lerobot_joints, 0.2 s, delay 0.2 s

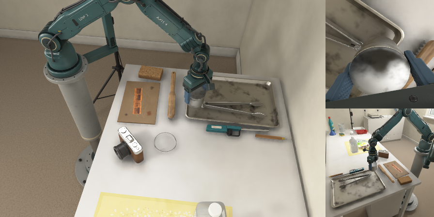R joints -42 51 85 0 44 42, 400 363 95, 0 0 -100, 0 -100 0, 78. Camera 879 -166 883, -50 38 -78, 60 80 0
{"j1.pos": -42.2, "j2.pos": 50.9, "j3.pos": 85.4, "j4.pos": -0.3, "j5.pos": 43.9, "j6.pos": 42.4, "grip.pos": 71}

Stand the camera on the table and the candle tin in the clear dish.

{"j1.pos": -31.6, "j2.pos": 46.7, "j3.pos": 94.8, "j4.pos": 0.1, "j5.pos": 38.9, "j6.pos": 31.6, "grip.pos": 55}
